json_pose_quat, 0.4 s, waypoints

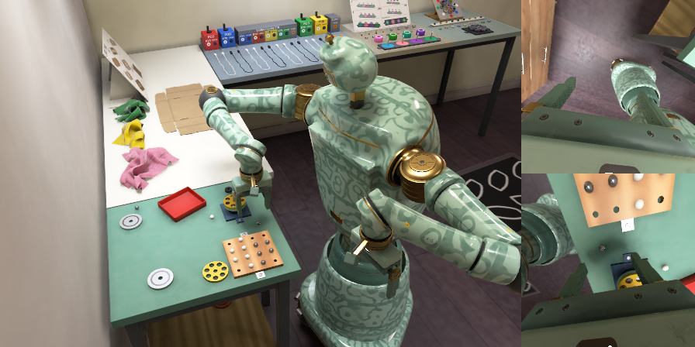R 393 -119 58, 0 -1 -100, 98 -18 0, 79. L 313 320 136, -9 0 -100, 0 -100 0, 110. Base. Camera 843 780 924, -38 -71 -59, -87 50 -4
{"right": {"position": [0.393, -0.119, 0.058], "rotation": [0.003, 0.767, 0.642, -0.002], "gripper": 0.079}, "left": {"position": [0.313, 0.320, 0.136], "rotation": [0.000, 0.999, 0.002, -0.043], "gripper": 0.110}, "base": [0.000, 0.000, 0.000]}

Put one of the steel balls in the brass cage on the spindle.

{"right": {"position": [0.388, -0.103, 0.045], "rotation": [0.003, 0.750, 0.661, -0.003], "gripper": 0.017}}
